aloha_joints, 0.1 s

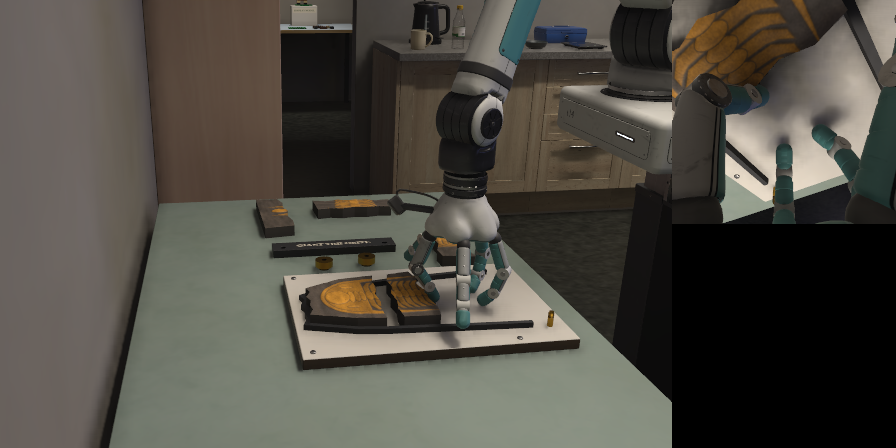R joints -30 37 117 0 25 -153, 452 231 886, 0 0 -100, -100 -5 0, 56, tips 0 -35 146, 113 -37 129, 21 30 147, -21 30 146, -111 -36 131. Torso joints 762. Base. Camera 778 1144 1332, -15 -93 -34, -99 16 1
[-0.529, 0.649, 2.049, 0.006, 0.444, -2.671, 0.36, 0.000, -0.035, 0.146, 0.113, -0.037, 0.129, 0.021, 0.030, 0.147, -0.021, 0.030, 0.146, -0.111, -0.036, 0.131, 0.762, 0.000, 0.000, 0.000]

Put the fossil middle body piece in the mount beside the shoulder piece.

[-0.511, 0.673, 1.996, 0.006, 0.471, -2.691, 0.37, 0.000, -0.037, 0.147, 0.112, -0.037, 0.129, 0.022, 0.030, 0.147, -0.021, 0.030, 0.146, -0.113, -0.037, 0.129, 0.762, 0.000, 0.000, 0.000]
